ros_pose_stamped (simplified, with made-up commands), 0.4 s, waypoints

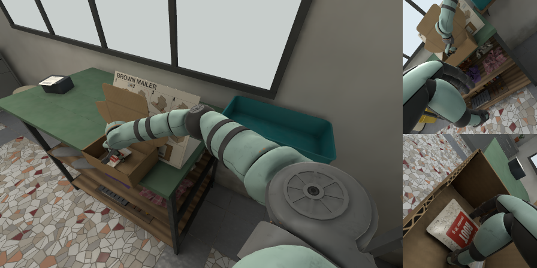R 659 -166 859, 3 -10 -99, 98 21 1, 44, tips 12 1 105, 13 78 106, 5 37 53. L 339 240 1013, 4 -8 -100, -49 87 -9, 40, tips 13 -13 104, 18 -65 105, 3 -66 105. Base. Head -45 38. Camera 98 -60 1420, 50 -56 -66, -70 -71 6
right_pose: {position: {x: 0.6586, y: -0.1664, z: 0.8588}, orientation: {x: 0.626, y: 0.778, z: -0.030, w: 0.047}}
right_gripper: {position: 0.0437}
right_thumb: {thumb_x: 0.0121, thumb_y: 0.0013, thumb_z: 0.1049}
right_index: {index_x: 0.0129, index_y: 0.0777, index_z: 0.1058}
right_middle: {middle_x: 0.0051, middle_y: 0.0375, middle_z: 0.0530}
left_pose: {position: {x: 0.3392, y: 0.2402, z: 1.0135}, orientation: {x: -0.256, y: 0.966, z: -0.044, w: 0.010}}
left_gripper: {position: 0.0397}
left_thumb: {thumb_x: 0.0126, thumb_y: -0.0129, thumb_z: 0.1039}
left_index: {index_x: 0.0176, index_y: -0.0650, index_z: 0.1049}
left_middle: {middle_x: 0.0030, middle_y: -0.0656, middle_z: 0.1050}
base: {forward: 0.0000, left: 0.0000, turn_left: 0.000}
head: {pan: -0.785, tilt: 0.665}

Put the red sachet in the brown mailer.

right_pose: {position: {x: 0.6572, y: -0.1678, z: 0.8588}, orientation: {x: 0.626, y: 0.778, z: -0.030, w: 0.047}}
right_gripper: {position: 0.0298}
right_thumb: {thumb_x: 0.0122, thumb_y: 0.0084, thumb_z: 0.1054}
right_index: {index_x: 0.0132, index_y: 0.0707, index_z: 0.1065}
left_pose: {position: {x: 0.3395, y: 0.2401, z: 1.0141}, orientation: {x: -0.251, y: 0.967, z: -0.042, w: 0.012}}
left_gripper: {position: 0.0403}
left_thumb: {thumb_x: 0.0127, thumb_y: -0.0129, thumb_z: 0.1039}
left_index: {index_x: 0.0177, index_y: -0.0649, index_z: 0.1050}
left_middle: {middle_x: 0.0031, middle_y: -0.0654, middle_z: 0.1048}
head: {pan: -0.783, tilt: 0.665}
